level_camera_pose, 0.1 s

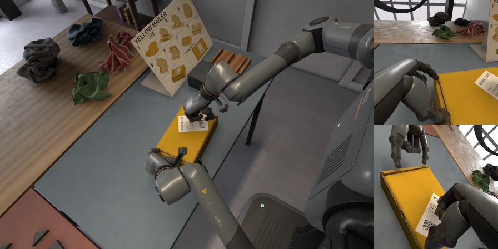R -19 684 460, 13 99 0, -99 13 2, 6, tips 17 16 108, 23 33 79, 6 44 75, -13 40 67. L -131 700 330, 26 80 54, 93 -6 -36, 47, tips 17 -3 124, 28 -90 125, 6 -43 75, -13 -41 67. Base. Camera 794, -8 83 55, 100 10 0
R495671365513599500401513502006t500500500i500500500m500500500r500500500 L467675333526580554593494464047t500500500i500500500m500500500r500500500 B500500500

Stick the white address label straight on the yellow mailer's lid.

R495671365513599500401513502005i500500502 Lr500500501
